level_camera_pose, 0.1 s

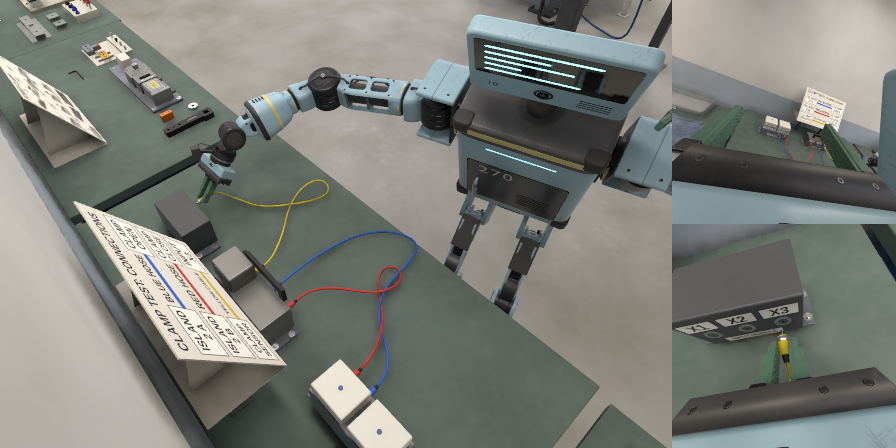R -443 967 947, -51 73 -46, -67 0 74, 14. L 569 502 575, -80 7 -59, -59 -17 79, 110. Base. Camera 1025, -3 76 65, 100 4 0
R389742487449573454433500574014 L642625394420507441441483579110 B500500500

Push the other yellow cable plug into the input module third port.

R388742487449573454433499574000
